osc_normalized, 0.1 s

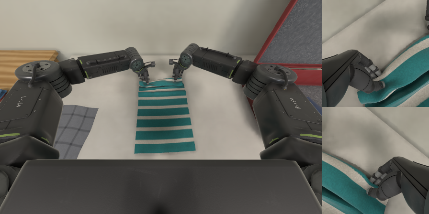R 609 -82 778, -29 16 -94, 96 7 -28, 11, tips 12 25 105, 17 48 106, 4 50 105, -10 48 102, -23 48 92. L 587 79 778, -26 -20 -94, -96 -7 28, 11, tips 13 -23 105, 17 -48 106, 3 -47 106, -10 -50 102, -24 -47 92. Base. Head 0 60. Camera 120 0 1285, 50 0 -87, 0 -100 0

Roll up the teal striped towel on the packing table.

[-0.002, 0.000, 0.000, -0.001, 0.028, -0.001, 1.00, 0.000, 0.010, 0.000, 0.000, -0.012, -0.002, 0.000, -0.010, 0.000, 0.000, -0.013, 0.000, -0.001, -0.010, 0.000, 0.003, -0.002, 0.001, -0.004, 0.033, 0.000, 0.99, -0.003, -0.010, 0.000, 0.000, 0.012, -0.002, 0.000, 0.011, -0.002, 0.000, 0.009, 0.000, 0.003, 0.010, 0.000, 0.000, 0.000, 0.000, 0.000, 0.000]
